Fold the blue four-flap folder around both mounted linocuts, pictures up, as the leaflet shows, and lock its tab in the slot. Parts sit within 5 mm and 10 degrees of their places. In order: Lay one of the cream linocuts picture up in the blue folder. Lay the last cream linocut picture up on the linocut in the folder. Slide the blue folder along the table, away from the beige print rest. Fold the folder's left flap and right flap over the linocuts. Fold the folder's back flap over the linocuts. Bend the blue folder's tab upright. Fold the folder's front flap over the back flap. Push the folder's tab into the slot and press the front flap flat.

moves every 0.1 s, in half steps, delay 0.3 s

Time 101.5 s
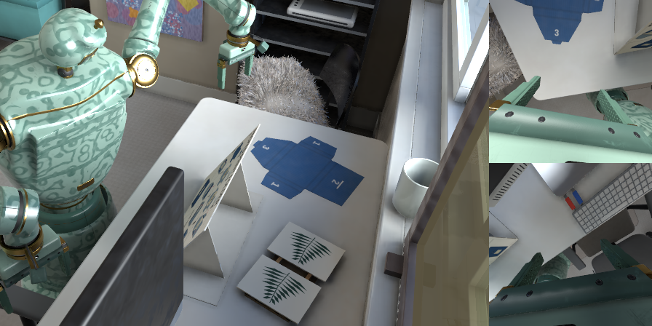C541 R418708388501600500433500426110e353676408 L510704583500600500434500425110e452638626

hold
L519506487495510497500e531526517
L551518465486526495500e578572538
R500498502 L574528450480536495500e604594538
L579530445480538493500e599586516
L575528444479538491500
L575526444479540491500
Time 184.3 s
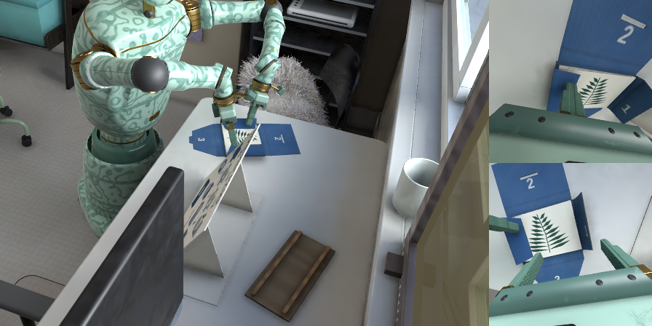C541 R512746572526597503512500401110e455665521 L525762607478593472518475405000e540691693

R498518504502498500500
R498532510504496500500
R497526520506496502500
R495508532508498502500
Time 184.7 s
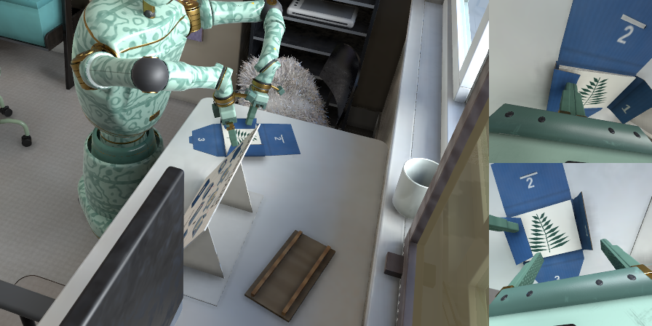C541 R512748572526597504513501401110e455666520 L525762607478593472518475405000e540691693

R492502540506498500500
R492506544
R492514544
R494520542
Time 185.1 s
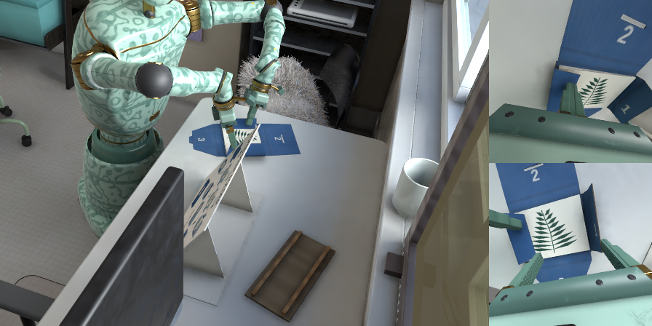C541 R511751578525596509515505401110e458669522 L525762607478593472518475405000e540691693

R495526532
R495530524
R497528514
R498524506
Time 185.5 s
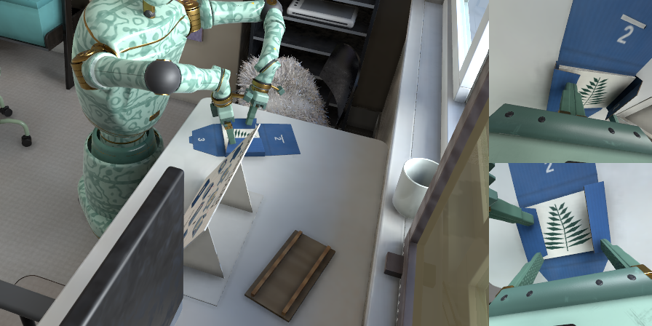C541 R510755587525596509515506401110e463670527 L525762607478593472518475405000e540691693

R498516502
R498510500
hold
hold
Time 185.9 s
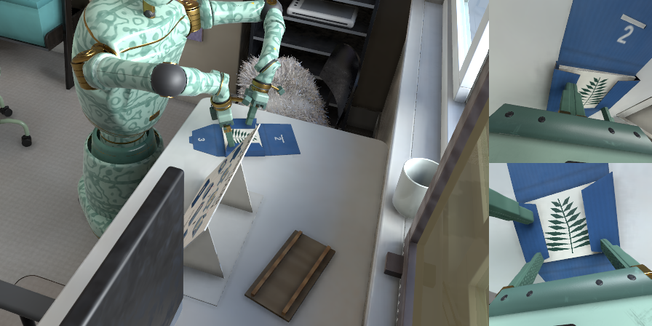C541 R510760589525596509515505401110e465673529 L525762607478593472518475405000e540691693

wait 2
R498504500 L500498498
L500498494
L500498492
L500500494
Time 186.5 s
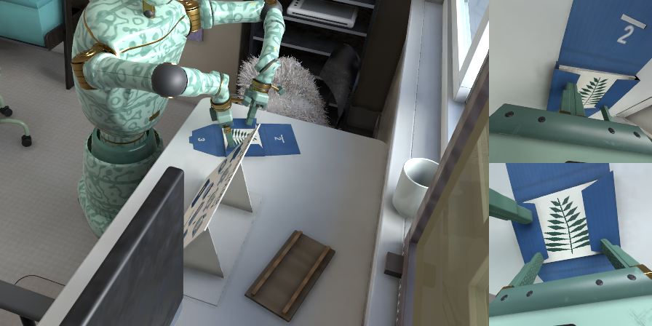C541 R510761589525596509515505401109e466673529 L525762607478593472518475405000e540691693

L500500496
hold
hold
hold
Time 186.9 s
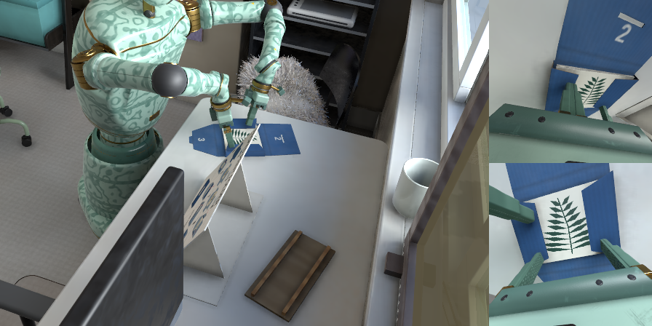C541 R510761589525596508515505401109e466673529 L525762606478593472518475405000e541691691

L500500500
R498502500
hold
hold
L500500500
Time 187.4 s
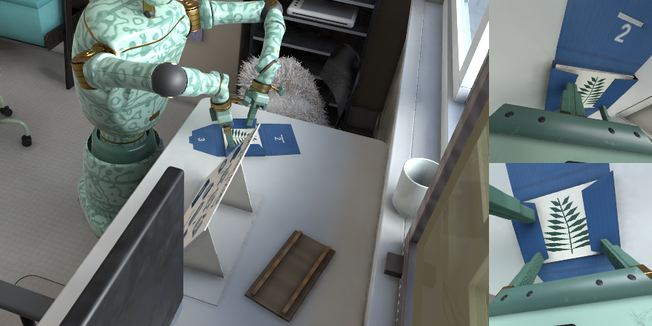C541 R510761588525596508515505401109e466673529 L525762606478593472518475405000e541691691

L500502500
R500500498
L500502500
R500500496
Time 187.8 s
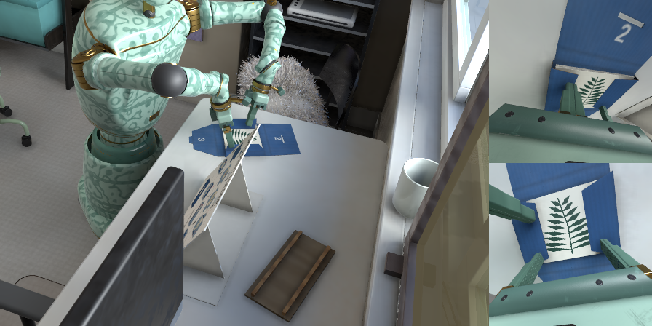C541 R510761588525596509515505401109e465673529 L525762606478593472518475405000e541691691

R500502496
R500504498
R498506498 L500494500
L500482500
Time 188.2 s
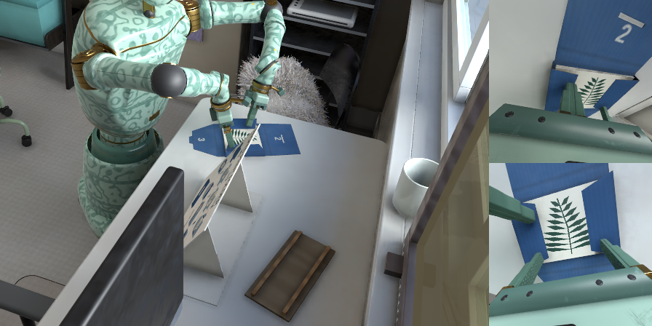C541 R510760588525596509515505401109e465673529 L525762606478593472518475405000e541691691

L491472514
L476472543500498500500
L472484563
L479502569
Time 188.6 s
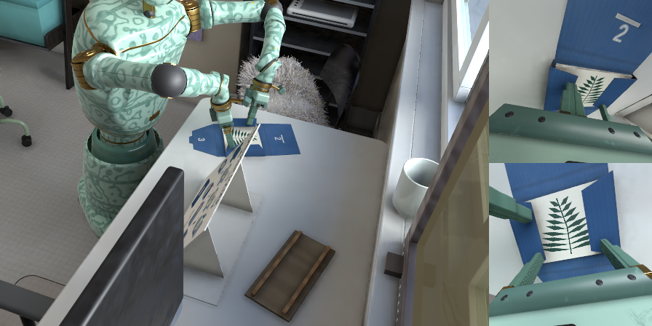C541 R510761588525596509515505401109e465673529 L525759607478593472518475405000e540689693

L490518554
L495532526
L498530500
L501518486
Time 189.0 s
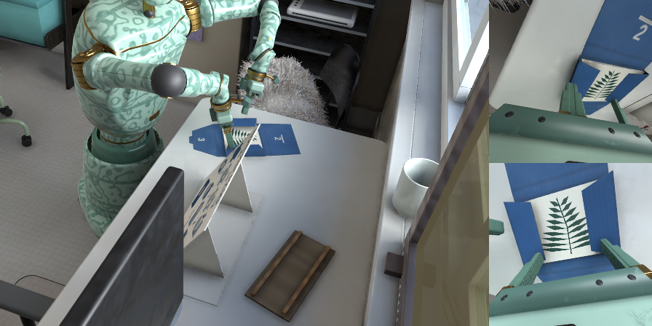C541 R510761588525596508515505401109e465673529 L520759620479593471519475405000e536690706

L503504480e507494480
L503500480e507492478
L499498484
L500500492
